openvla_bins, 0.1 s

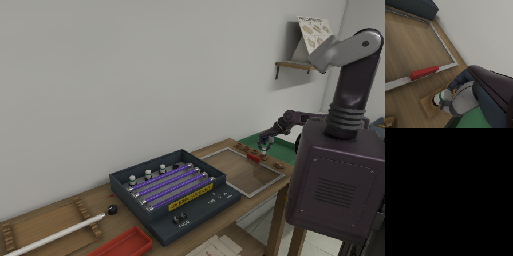R 350 101 1225, -5 92 38, -92 -19 35, 7, tips 13 25 104, 13 53 105, 5 36 59, -8 34 53, -17 34 48. Base. Camera 591, 4 -93 -38

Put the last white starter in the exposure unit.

125 115 121 128 128 128 0 128 128 128 128 128 128 128 128 127 128 128 128 128 128 128 128 128 128
